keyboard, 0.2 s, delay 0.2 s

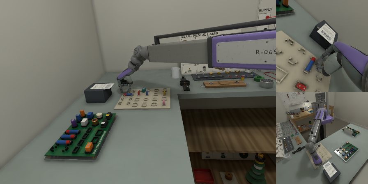R -109 347 892, 0 100 0, -99 0 15, 10, tips 15 28 122, 15 68 123, 7 37 87, -8 31 78, -18 32 70. Base. Camera 376, -4 38 93, 99 10 0

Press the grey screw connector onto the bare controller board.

> x10 thumb 1 13 -4 index 2 -10 -2 middle 0 -2 -4 ring 0 -1 -3 little 0 -2 -3
